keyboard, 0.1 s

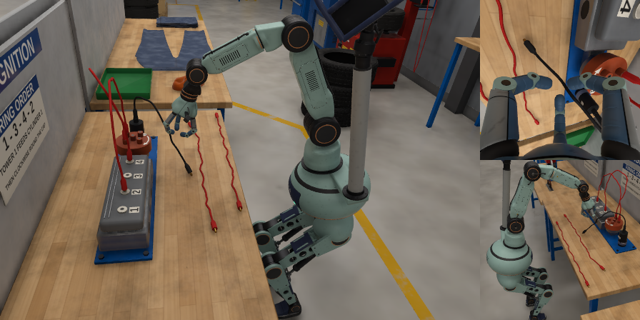R -195 666 1201, -30 95 -1, -91 -28 32, 26, tips 0 -22 133, 18 10 133, -18 10 132. Base. Camera 834, 3 54 84, 100 -6 0

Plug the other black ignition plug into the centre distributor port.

> d12 f12 s6 i1 e5 l2 z3 index 2 1 0
